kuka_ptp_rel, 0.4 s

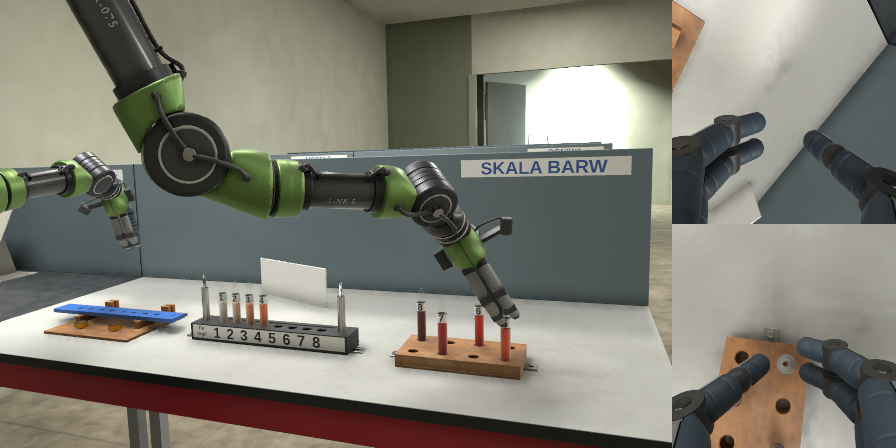R joints 23 17 67 31 -44 93, 655 -463 103, 31 -41 -86, -80 -60 0, 21, tips 0 -20 145, 12 18 146, -12 19 147. L joints 24 -16 111 -39 -34 -124, 465 441 167, 44 25 -87, 47 76 45, 30, tips 0 24 145, 12 -23 147, -12 -23 147. Torso joints 767. Base. Camera -157 -962 363, 67 73 -12, 73 -68 -4

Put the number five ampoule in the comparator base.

R: PTP_REL {A1 0.04, A2 0.32, A3 -1.70, A4 0.87, A5 1.13, A6 -1.16}
R: GRIP(21.1)
L: PTP_REL {A1 -0.05, A2 0.02, A3 -0.01, A4 -0.06, A5 -0.04, A6 0.05}
L: GRIP(30.5)
